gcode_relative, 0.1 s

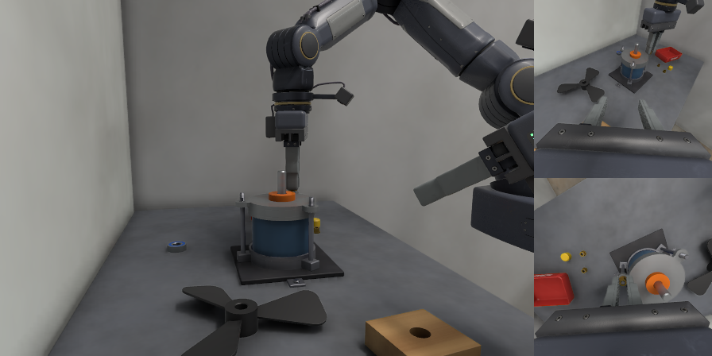R 466 -326 124, 0 0 -100, 55 83 0, 13. L 443 -36 157, 35 -77 -53, -91 -41 0, 56. Base. Camera 790 266 235, -42 -90 -15, -91 42 -1

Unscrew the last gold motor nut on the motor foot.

T1 G91 G1 X0.0 Y0.0 Z0.0 A0.0 B0.0 C1.5 S0.0
